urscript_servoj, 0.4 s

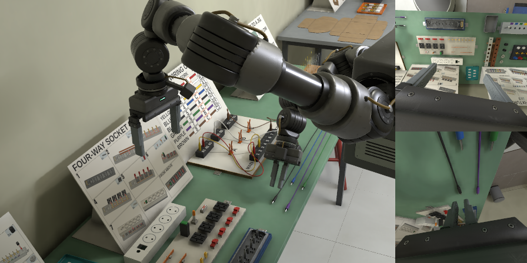R joints 61 24 -95 101 -43 -7 52, 401 13 55, -13 62 -77, -98 -20 0, 15. L joints 150 51 -142 103 -83 32 127, 450 470 429, 0 0 -100, 0 100 0, 110. Torso joints 799. Base. Camera -252 1170 998, 56 -67 -49, -78 -62 -5
servoj([1.0655, 0.4182, -1.6531, 1.7603, -0.7544, -0.1281, 0.9099]) # right
rq_move(221) # right
servoj([2.6195, 0.8963, -2.4813, 1.7979, -1.4510, 0.5613, 2.2195]) # left
rq_move(0) # left
set_torso([0.799])
set_base([0.000, 0.000, 0.0000])

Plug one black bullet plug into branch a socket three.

servoj([0.9692, 0.4266, -1.6480, 1.6576, -0.6413, -0.0528, 0.7750]) # right
set_base([0.000, 0.000, -0.0002])
